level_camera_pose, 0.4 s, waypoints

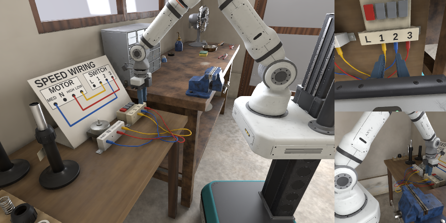R -118 409 839, -1 100 0, 40 0 92, 22. Camera 514, 0 49 87, 100 0 0
R471602460499600500540500592022

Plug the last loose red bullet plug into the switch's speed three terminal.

R465590441499600500540501591055
